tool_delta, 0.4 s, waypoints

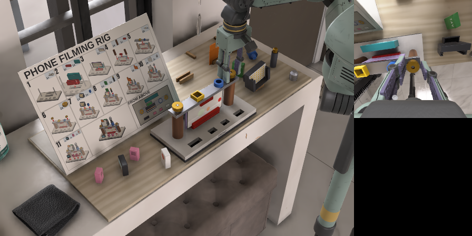R 154 886 1164, 0 100 0, 83 0 56, 38. Base. Camera 1039, 0 68 74, 100 0 0

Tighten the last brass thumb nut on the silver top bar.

R500500500500500400481 B500500500
